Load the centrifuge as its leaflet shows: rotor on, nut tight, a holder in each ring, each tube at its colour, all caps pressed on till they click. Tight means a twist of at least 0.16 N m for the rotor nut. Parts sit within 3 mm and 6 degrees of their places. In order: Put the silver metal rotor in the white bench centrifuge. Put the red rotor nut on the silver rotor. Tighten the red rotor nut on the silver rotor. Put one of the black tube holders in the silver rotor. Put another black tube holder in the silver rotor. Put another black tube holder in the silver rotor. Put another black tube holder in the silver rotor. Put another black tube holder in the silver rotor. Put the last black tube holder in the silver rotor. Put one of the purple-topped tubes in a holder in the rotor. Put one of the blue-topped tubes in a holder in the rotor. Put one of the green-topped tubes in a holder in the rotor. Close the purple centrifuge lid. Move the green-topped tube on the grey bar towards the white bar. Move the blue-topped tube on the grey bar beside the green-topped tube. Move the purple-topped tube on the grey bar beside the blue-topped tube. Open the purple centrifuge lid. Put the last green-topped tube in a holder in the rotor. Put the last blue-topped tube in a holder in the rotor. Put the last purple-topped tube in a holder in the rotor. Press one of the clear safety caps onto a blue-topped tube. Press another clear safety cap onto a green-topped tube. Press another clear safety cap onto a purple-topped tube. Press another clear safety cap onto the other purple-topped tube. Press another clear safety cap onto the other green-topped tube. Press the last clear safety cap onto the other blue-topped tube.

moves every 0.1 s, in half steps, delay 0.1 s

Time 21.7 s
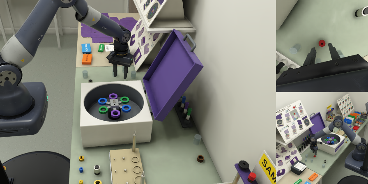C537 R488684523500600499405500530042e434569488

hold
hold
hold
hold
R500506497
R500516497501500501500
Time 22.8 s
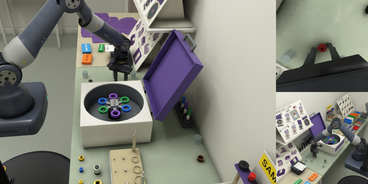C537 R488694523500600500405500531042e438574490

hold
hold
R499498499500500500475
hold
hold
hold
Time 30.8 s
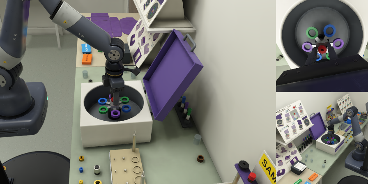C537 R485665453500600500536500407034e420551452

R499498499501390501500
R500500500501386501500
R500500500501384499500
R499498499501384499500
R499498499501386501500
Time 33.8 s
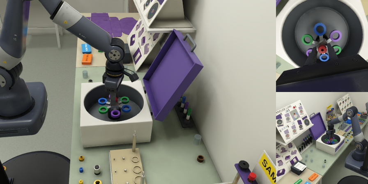C537 R485665452500600500478500402034e421551452

hold
hold
R499500501500508500500
R499500501500548500500
R499500501500588500490
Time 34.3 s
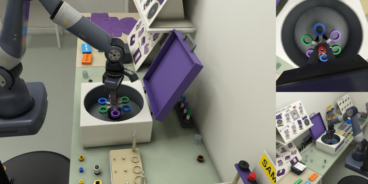C537 R485665452500600500472500404025e421551452

R499500501500606500500
R499500501500610500500
R499500501499610499500
R499500501497612500500
R500500503499612501500
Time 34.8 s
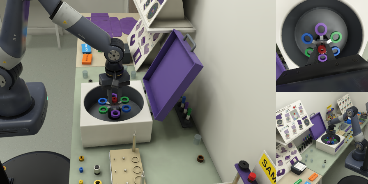C537 R485665452500600500404500471025e420551452

R500500503500610500500
R500500503500610500500
R500500503500614500500
R501500501500612500500
R501500501500610500500
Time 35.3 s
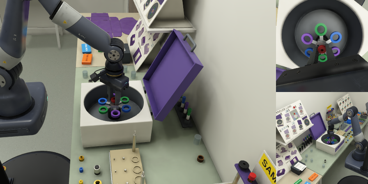C537 R484665452500600500427500568025e420551452

R503500503500612500500
R503500503500612500500
R501500501499610499500
R503500500499612499500
R503500500499612499500
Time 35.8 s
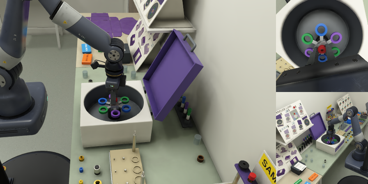C537 R484665452499600500522500598025e420551452

R503500500499612499500
R503500500497612500500
R503500500497612500500
R501500499499610499500
R501500499499612499500
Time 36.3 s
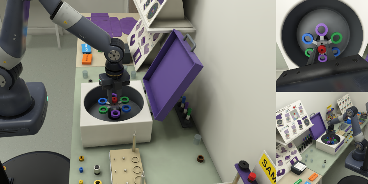C537 R485665453500600500595500530025e421551452

R501500499499612501500
R501500499499610501500
R501500499497610500500
R500500500497608500500
R500500500500610500500
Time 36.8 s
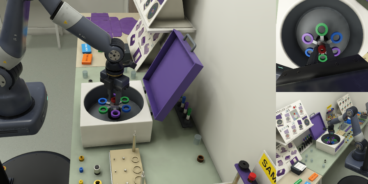C537 R485665452500600500573500432025e421551452

R500500500500602500500
R499500499499562499500
R500500500500522500500
hold
hold
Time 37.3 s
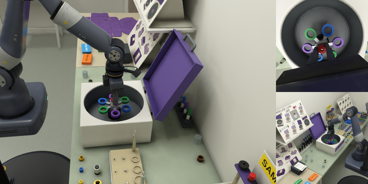C537 R485665452499600500523500403025e421551452

R500500500500496500510
R500500500500492500509
R499500499500484500500
R499498499500470500500
R499498499500436500500
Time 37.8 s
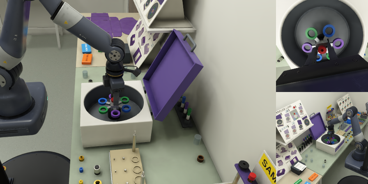C537 R485665452499600500532500405034e421551452

R497500500501404499500
R497500500501388499500
R499498499500384500500
R499498499501384501500
R500500500501384501500
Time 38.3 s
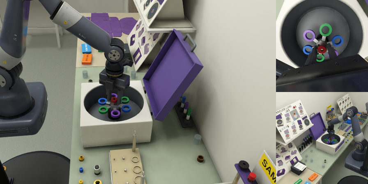C537 R485665452500600500596500471034e421551452

R500500500501386499500
R499498499501386499500
R499498499501384501500
R499500499501382501500
R500500500500386500500
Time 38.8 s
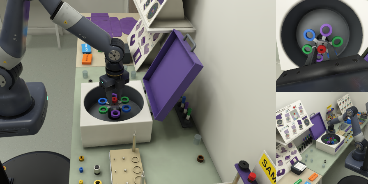C537 R485665452499600500570500571034e421551452

R499498499501384499500
R499498499503384500500
R499500499500384500500
R500500500500384500500
R500500500500384500500
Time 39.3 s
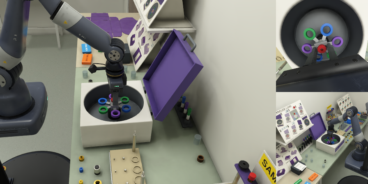C537 R485665452500600500468500595034e421551452

R499500499500386500500
R499498499501384501500
R499498499503386500500
R499500499501386499500
R499500499500384500500
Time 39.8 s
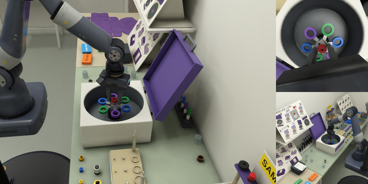C537 R485665452500600500401500516034e421551452

R500498500500384500500
R500498500503384500500
R497498500503386500500
R499500499500384500500
R499500499500394500500
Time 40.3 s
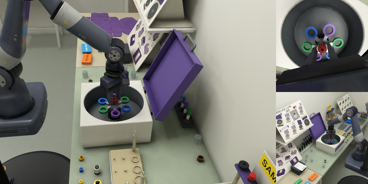C537 R485665452499600500441500419034e421551452

R500500500501434499500
hold
R499498499
R499498499500500500500
hold
R499500499500500500483
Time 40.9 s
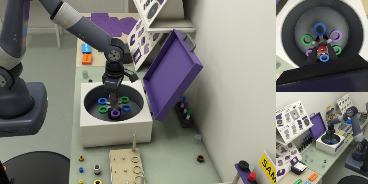C537 R485665452500600500478500402034e421551452

hold
hold
hold
R499498501500508500500
R499498501500546500500
